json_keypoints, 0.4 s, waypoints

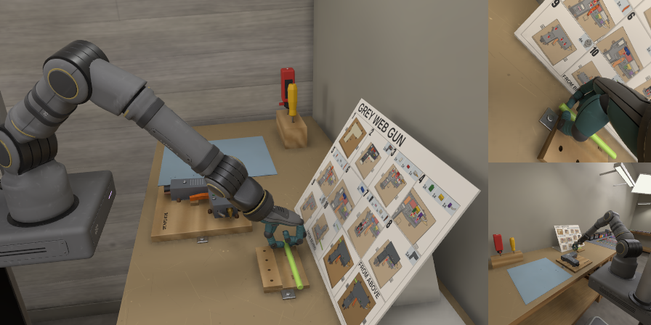R 582 -153 5, 4 0 -100, 100 0 4, 1, tips 15 28 90, 16 47 92, 5 37 57. Base. Camera 455 -858 535, 6 91 -42, 99 -10 -6
{"arm": {"points": [577.6, -153.1, 125.1, 571.6, -153.1, 4.7, 593.0, -153.0, 5.6], "thumb": [14.6, 27.8, 90.0], "index": [16.0, 46.9, 91.6], "middle": [5.3, 36.7, 57.2]}, "base": [0.0, 0.0, 0.000]}

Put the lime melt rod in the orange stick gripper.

{"arm": {"points": [577.4, -152.6, 136.0, 572.2, -152.6, 15.7, 592.2, -152.5, 16.5], "thumb": [14.6, 32.8, 88.9], "index": [16.2, 41.9, 89.6], "middle": [5.3, 36.8, 53.6]}, "base": [0.0, 0.1, 0.000]}
